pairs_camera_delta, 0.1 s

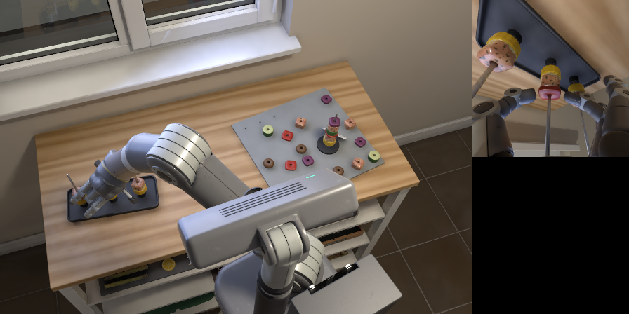R -412 92 1525, -35 22 91, -66 63 -41, 47, tips 0 -37 159, 30 105 171, 0 34 160, -30 105 171. Base. Camera 2266, 0 -54 -84

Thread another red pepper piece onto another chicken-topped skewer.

position x=+0 y=-3 z=-5 rotation rx=-0.1 ry=-0.1 rz=+0.0 grip=+2 thumb thumb_x=+0 thumb_y=-1 thumb_z=-1 index index_x=+0 index_y=+15 index_z=-10 middle middle_x=+0 middle_y=+1 middle_z=+0 ring ring_x=+0 ring_y=+14 ring_z=-10 | base forward=+0 left=+0 turn_left=+0.0
